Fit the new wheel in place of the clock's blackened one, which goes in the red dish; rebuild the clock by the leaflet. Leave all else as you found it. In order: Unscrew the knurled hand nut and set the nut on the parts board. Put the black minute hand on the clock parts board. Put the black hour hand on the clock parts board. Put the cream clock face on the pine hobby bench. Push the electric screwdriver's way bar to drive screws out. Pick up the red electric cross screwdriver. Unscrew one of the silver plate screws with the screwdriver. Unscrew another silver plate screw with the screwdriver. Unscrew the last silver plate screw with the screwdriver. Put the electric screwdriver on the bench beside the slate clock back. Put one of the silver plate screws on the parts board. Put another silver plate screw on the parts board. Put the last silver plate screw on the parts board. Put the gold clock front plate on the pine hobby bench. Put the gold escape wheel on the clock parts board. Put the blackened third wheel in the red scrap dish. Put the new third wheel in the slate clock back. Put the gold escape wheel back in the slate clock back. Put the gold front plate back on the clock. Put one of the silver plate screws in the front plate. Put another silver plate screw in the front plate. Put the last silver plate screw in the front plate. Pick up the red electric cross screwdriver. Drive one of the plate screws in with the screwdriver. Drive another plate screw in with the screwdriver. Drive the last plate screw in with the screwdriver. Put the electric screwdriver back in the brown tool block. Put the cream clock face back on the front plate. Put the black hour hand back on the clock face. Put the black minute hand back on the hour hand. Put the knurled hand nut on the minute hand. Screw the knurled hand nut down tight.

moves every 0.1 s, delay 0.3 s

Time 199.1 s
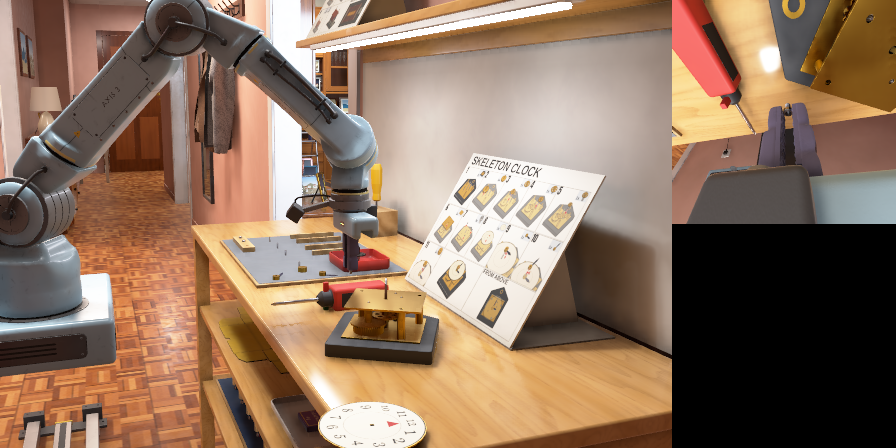C510 R506572530500600500532501405008e439473531

hold
hold
hold
R500504501
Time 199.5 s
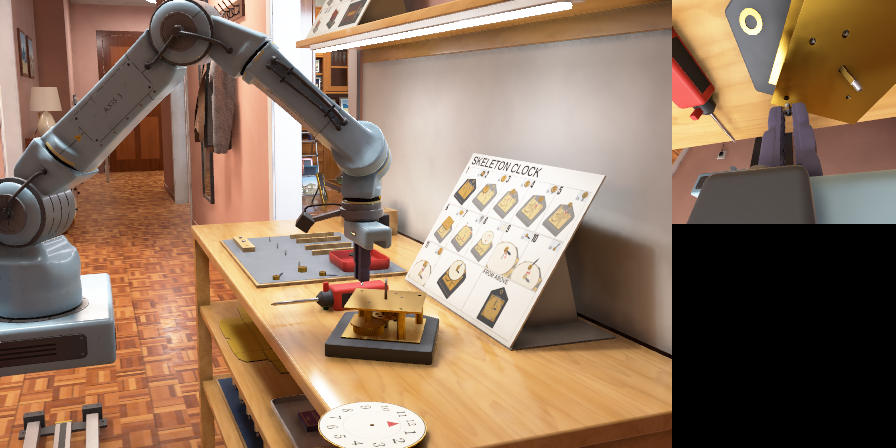C510 R510574523500600500532500405008e443476526

R500507501
R500507500
R500504500
R499502500
hold
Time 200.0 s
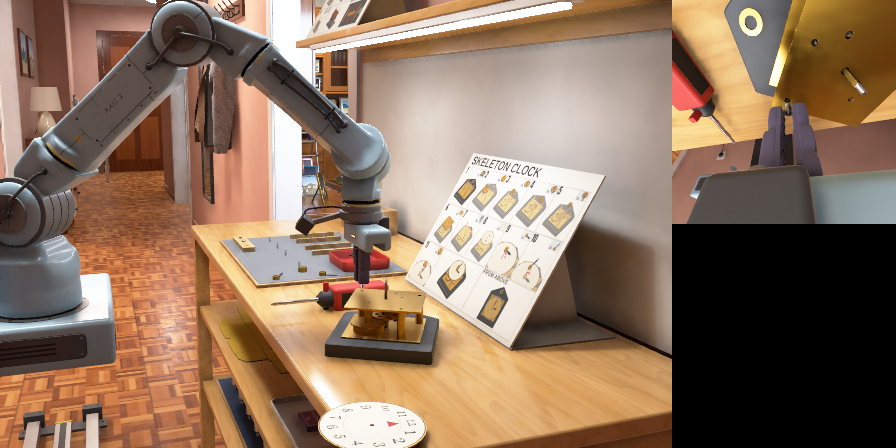C510 R509576523500600500532500405008e443477526

hold
hold
R501502499
R501505499
